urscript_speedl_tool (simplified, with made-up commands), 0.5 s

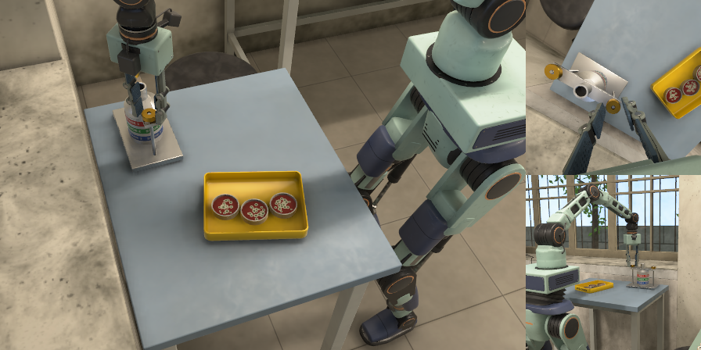R -179 780 787, -1 100 0, 93 1 -37, 39. Base. Camera 929, 4 78 63, 100 -5 0

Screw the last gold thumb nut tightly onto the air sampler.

speedl(in_tool([-0.002, 0.000, -0.001, -0.01, 0.01, -2.00]), a=5)
rq_move(184)
set_base([0.000, 0.000, 0.000])
